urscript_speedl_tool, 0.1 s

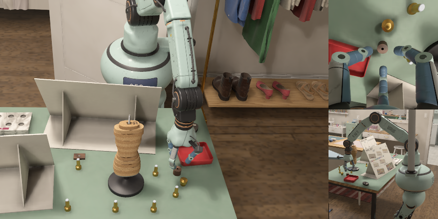R 134 927 1000, 0 100 -1, -100 0 -4, 48, tips 0 -32 147, 28 16 147, -28 16 147. Base. Camera 991, 5 58 81, 100 -9 0

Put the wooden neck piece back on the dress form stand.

speedl(in_tool([0.000, 0.000, 0.061, 0.00, 0.00, 0.00]), a=5)
rq_move(184)
set_thumb([0.000, 0.047, -0.011])
set_index([-0.050, -0.029, -0.015])
set_middle([0.055, -0.029, -0.015])
set_base([0.000, 0.000, 0.00])
